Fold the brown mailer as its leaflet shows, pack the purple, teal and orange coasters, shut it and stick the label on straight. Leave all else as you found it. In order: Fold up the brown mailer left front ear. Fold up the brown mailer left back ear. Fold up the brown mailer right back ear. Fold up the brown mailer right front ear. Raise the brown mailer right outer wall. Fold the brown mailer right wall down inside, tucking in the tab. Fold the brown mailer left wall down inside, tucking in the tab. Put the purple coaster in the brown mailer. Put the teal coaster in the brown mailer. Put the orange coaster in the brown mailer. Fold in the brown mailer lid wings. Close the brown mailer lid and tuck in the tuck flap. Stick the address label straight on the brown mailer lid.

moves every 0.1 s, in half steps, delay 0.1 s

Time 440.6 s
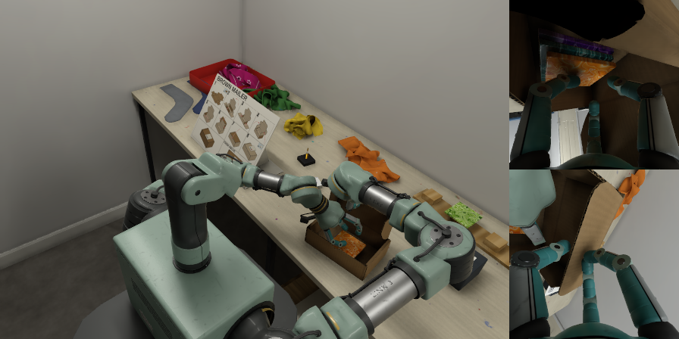C540 R587693456547566559555426539030t500454646i504489640m495491641e588643357 L580734450567574497486517597047t500531647i527484647m473484647e472696476

R500524500
R500538500
R502546502
R502544502
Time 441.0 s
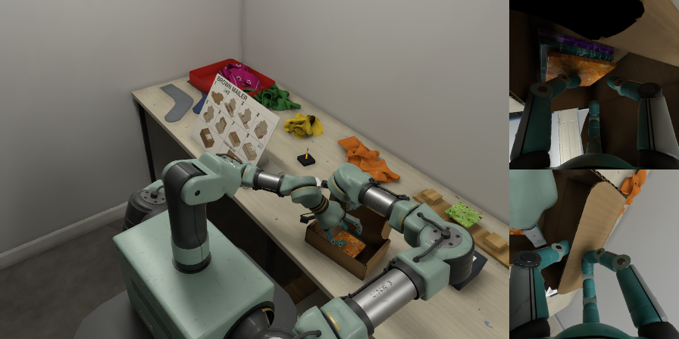C540 R587696456547566559555426539029t500455647i504489640m495491641e588644358 L580734450567574497486517597047t500531647i527485647m473484647e472696476

R500534502t500503500
Rt500501500
hold
hold
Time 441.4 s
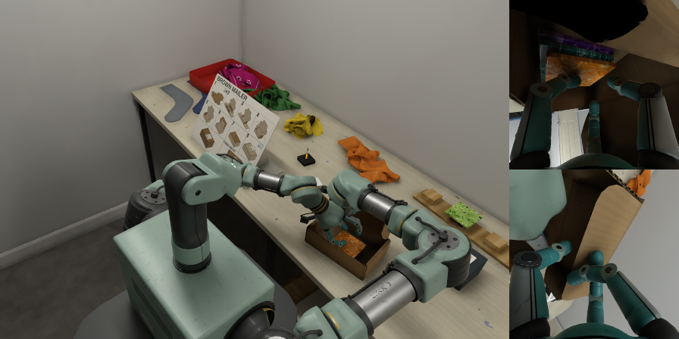C540 R588701457547566558555426539046t500456647i477481615m518494627e588647358 L580735451567574497486517597047t500531647i527485647m473484647e472696476

Rt500504498
Rt500503498
Rt500490501i507510512m498497500 Lt500502500i502498500m498499500
Rt500479501i538528529m467515517 Lt500511500i510493500m491495500
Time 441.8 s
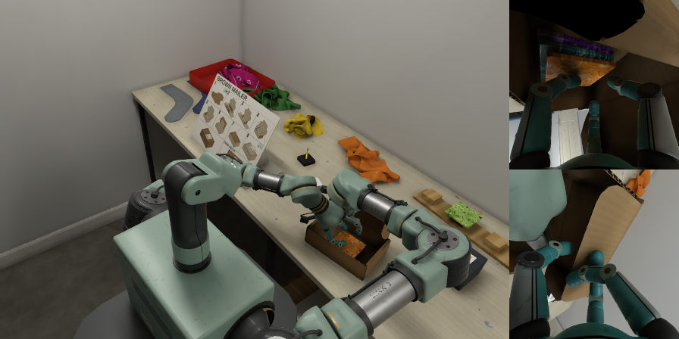C540 R587701457547566559555426539045t500458645i477480615m518494627e588647358 L580734450567574497486517597047t500531647i527485647m473484647e472696476

Rt500483501i556539532m449525520 Lt500519500i520488499m484491500
Ri553535527 Lt500524500i530483498m476486500
Lt500522500i537480496m472484498
Rm486504501 Li539480495m474486497
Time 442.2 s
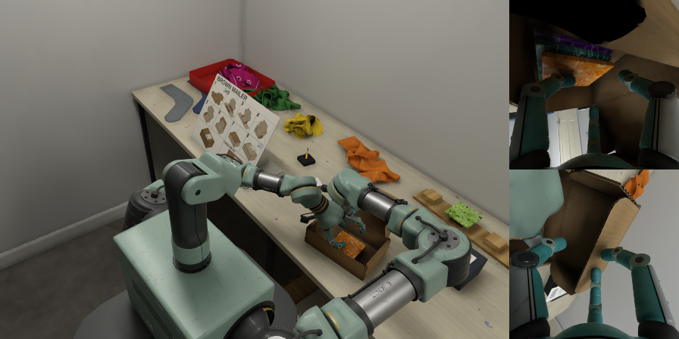C540 R588700457547566559555426539050t500446647i517510644m481515645e588647358 L580734451568573497486517598073t500549647i532479646m461477647e472696476

Li540482493m480489495
Rt500497499 Li540483492m486493496
Rt500502500 Li541487491m492497497
Rt500508500 Li542488491m496499499
